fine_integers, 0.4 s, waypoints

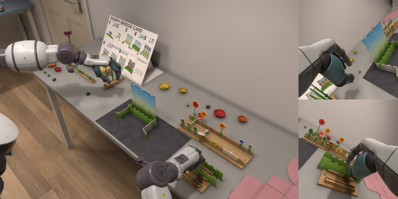R 756 -113 64, 45 4 -89, 89 8 45, 0, tips 24 60 149, 29 93 155, 8 54 93. L 708 483 148, 36 -14 -92, -86 33 -38, 26, tips 22 -34 153, 30 -81 155, 5 -81 154. Base. Camera 322 -577 922, 37 67 -64, 85 -52 -4
75575,-11331,6372,18721,20570,4934,0,2364,5976,14873,2926,9321,15468,818,5437,9267,70818,48328,14827,-16334,23726,-4745,2630,2154,-3422,15311,3021,-8103,15451,522,-8081,15429,0,0,0

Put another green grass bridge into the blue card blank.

75688,-11966,6170,18736,20544,4949,0,2359,5959,14879,2924,9327,15465,820,5409,9299,70826,48369,14788,-16343,23731,-4723,2624,2152,-3431,15311,3024,-8105,15449,524,-8066,15429,13,3,2
